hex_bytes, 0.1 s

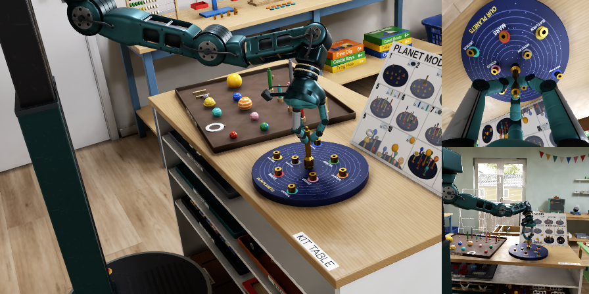R 138 642 1240, 0 100 0, 61 -1 79, 7, tips 0 -11 151, 10 6 151, -11 6 151. Base. Camera 755, -6 46 89, 99 12 0

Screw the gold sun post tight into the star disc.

7FD8047F97FB80276BF688007BF82085B82E8347A5834834800800800
